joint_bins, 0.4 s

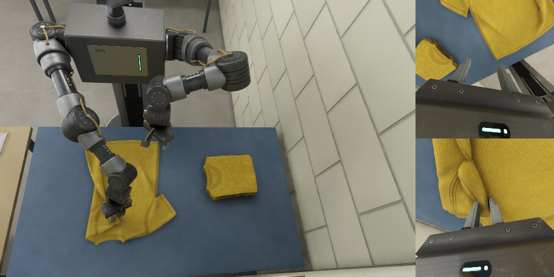R joints 86 -19 -130 34 -65 13 -60, 667 -28 824, 23 -17 -96, -48 84 -27, 22. L joints 127 23 -110 120 -69 27 141, 442 155 1082, 0 0 -100, -71 -70 0, 60. Torso joints 725. Base. Camera 926 159 2075, -44 17 -88, 7 99 15

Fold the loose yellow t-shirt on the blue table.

129 127 131 133 127 125 132 74 128 128 128 128 128 128 128 138 128 128 128 128
